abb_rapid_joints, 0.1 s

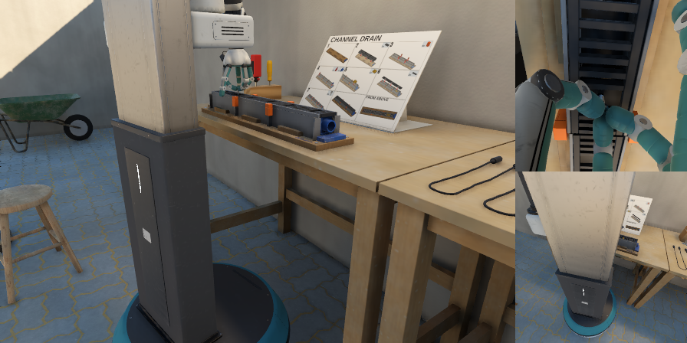R joints -33 27 139 -4 14 98, 342 181 953, 1 -1 -100, 49 -87 2, 5, tips 0 -9 133, 89 -29 145, 8 9 133, -5 10 133, -89 -29 145. Torso joints 823. Base. Camera -506 -831 1100, 64 69 -34, 73 -68 -1
MoveAbsJ [-33.4,26.9,138.7,-4.2,14.2,98.3], vmax, fine, tool0;
g_MoveTo 5.3;
Set_thumb [0.0,-9.2,132.7];
Set_index [88.7,-28.5,145.5];
Set_middle [7.7,9.0,133.4];
Set_ring [-4.9,9.8,132.9];
Set_little [-88.9,-29.0,145.4];
Set_torso [822.9];
Set_base [0.0,0.0,0.0];

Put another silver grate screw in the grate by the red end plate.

MoveAbsJ [-33.4,27.4,138.5,-4.4,13.7,98.5], vmax, fine, tool0;
g_MoveTo 0.0;
Set_thumb [0.0,-5.0,129.2];
Set_index [88.6,-28.4,145.5];
Set_middle [3.2,4.3,129.2];
Set_ring [0.7,6.8,128.7];
Set_little [-88.6,-29.0,145.5];
